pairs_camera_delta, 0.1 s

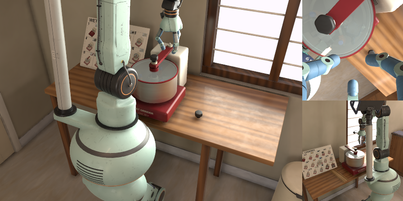R 86 -235 1347, 1 79 61, 99 8 -12, 46, tips 0 -31 147, 27 15 146, -27 16 147. Base. Camera 979, -2 -79 -61

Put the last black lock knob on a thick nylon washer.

position x=+39 y=+18 z=-10 rotation rx=-0.7 ry=-14.1 rz=-11.3 grip=-1 index index_x=+0 index_y=+0 index_z=+0 middle middle_x=+0 middle_y=+1 middle_z=+0 | base forward=+0 left=+0 turn_left=+0.0
